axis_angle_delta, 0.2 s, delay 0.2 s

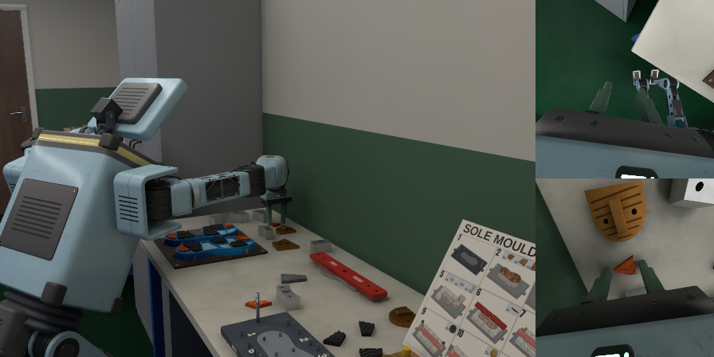R 689 -259 11, -1 0 -100, -88 48 1, 49. L 362 250 124, 0 0 -100, -28 -96 0, 44. Base. Camera -918 -1251 584, 82 53 -21, 54 -84 -1

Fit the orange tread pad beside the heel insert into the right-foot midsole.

right position: 0.0 0.0 0.0; gripper: 2.9
left position: 0.0 0.0 0.0
